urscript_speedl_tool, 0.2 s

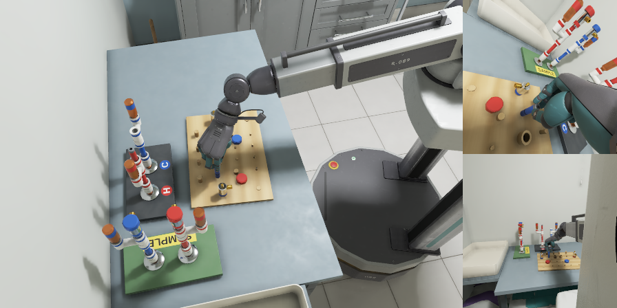R -54 903 562, -9 100 -2, -47 -6 -88, 8, tips 15 37 122, 23 61 123, 6 60 123, -8 30 67, -17 31 59. Base. Camera 1803, -1 84 55, 100 2 0

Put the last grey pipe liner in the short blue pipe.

speedl(in_tool([-0.002, 0.002, 0.008, 0.06, 0.05, 0.00]), a=5)
rq_move(229)
set_thumb([0.000, 0.000, 0.000])
set_index([0.003, 0.008, 0.003])
set_middle([-0.004, 0.005, 0.001])
set_ring([-0.003, 0.000, 0.006])
set_little([0.003, 0.000, 0.005])
set_base([0.000, 0.000, 0.00])
